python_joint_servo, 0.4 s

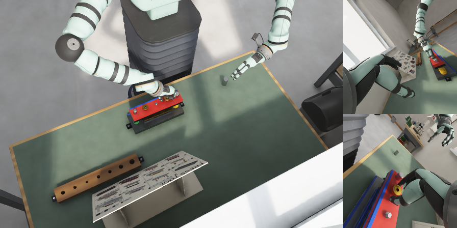R joints 65 63 -96 109 97 -27 -19, 378 -155 127, 0 -1 -100, 23 97 -1, 19, tips 13 17 104, 13 61 105, 5 37 61. L joints 44 61 -54 97 144 -42 -48, 457 126 253, 0 -53 -85, -37 79 -49, 69, tips 13 2 105, 20 -80 105, 5 -81 105. Torso joints 426. Base. Camera 929 -455 1229, -39 23 -89, 44 90 4
right.servo_j([1.139, 1.108, -1.668, 1.909, 1.692, -0.477, -0.333])
right.gripper.move(0.019)
right.move_thumb(0.013, 0.017, 0.104)
right.move_index(0.013, 0.061, 0.105)
right.move_middle(0.005, 0.037, 0.061)
left.servo_j([0.776, 1.060, -0.946, 1.699, 2.508, -0.730, -0.833])
left.gripper.move(0.069)
left.move_thumb(0.013, 0.002, 0.105)
left.move_index(0.020, -0.080, 0.105)
left.move_middle(0.005, -0.081, 0.105)
torso.move(0.426)
base.move(0.000, 0.000, 0.000)

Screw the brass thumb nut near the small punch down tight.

right.servo_j([1.072, 0.955, -1.468, 1.634, 2.358, -1.115, -1.172])
right.move_thumb(0.012, 0.017, 0.104)
right.move_middle(0.005, 0.037, 0.062)
left.servo_j([0.774, 1.059, -0.944, 1.696, 2.511, -0.733, -0.835])
left.move_thumb(0.012, 0.003, 0.105)
left.move_index(0.020, -0.081, 0.105)
left.move_middle(0.005, -0.080, 0.105)
